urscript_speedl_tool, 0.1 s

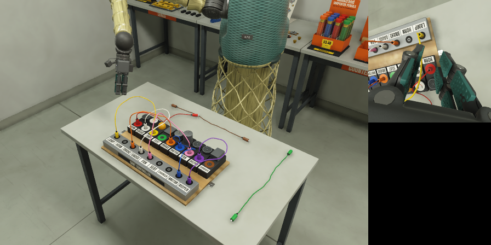R -314 777 1296, -14 93 -33, -31 27 91, 30. Base. Camera 1034, -1 60 80, 100 1 0

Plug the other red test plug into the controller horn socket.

speedl(in_tool([-0.042, -0.148, 0.017, 0.30, 0.18, -0.50]), a=5)
rq_move(186)
set_base([0.000, 0.000, 0.00])
